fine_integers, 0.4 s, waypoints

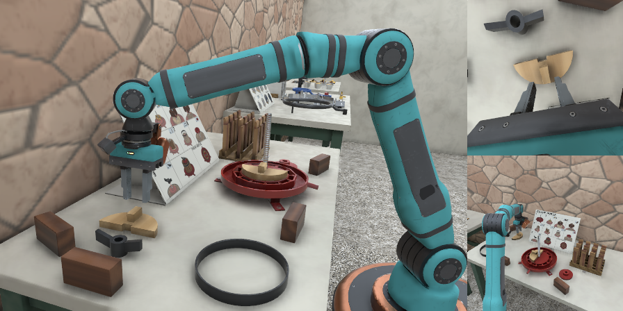R 819 276 75, 0 5 -100, 100 -7 0, 38. Base. Camera 465 961 418, 18 -94 -30, -98 -20 5
81913,27573,7497,-22726,-21170,-553,3820,0,0,0

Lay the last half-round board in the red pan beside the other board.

82130,27632,4079,-22667,-21175,-552,3820,30,43,-1
